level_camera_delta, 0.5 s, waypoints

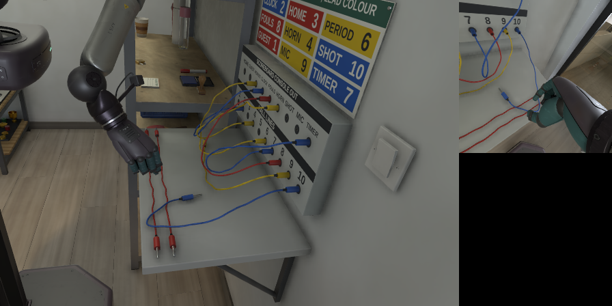R -137 461 672, 16 94 31, 79 7 -61, 13, tips 15 27 124, 15 67 125, 7 43 74, -10 40 66, -22 39 59. Base. Camera 607, 7 51 86, 99 -13 0

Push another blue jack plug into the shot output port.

R531492522495429516501t500499500i500500500m500500500r500499500l500500499 B500500500
